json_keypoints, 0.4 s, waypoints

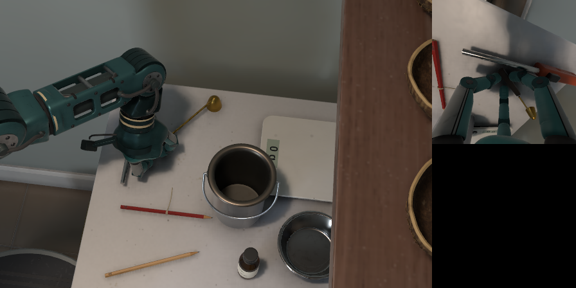R 329 -312 18, 16 -8 -98, 97 -19 17, 20, tips 0 -15 152, 18 10 153, -17 10 153. Camera -213 -483 1183, 44 4 -90, 12 -99 2
{"arm": {"points": [309.4, -303.0, 135.8, 309.4, -308.4, 14.3, 348.4, -316.0, 21.3], "thumb": [0.0, -15.3, 152.1], "index": [17.5, 10.1, 152.9], "middle": [-17.2, 9.9, 152.9]}}

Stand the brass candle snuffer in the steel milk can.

{"arm": {"points": [310.4, -303.3, 129.5, 314.1, -309.4, 8.6, 346.2, -315.6, 14.5], "thumb": [0.0, -15.1, 152.5], "index": [15.7, 9.7, 152.1], "middle": [-10.7, 6.1, 152.8]}}
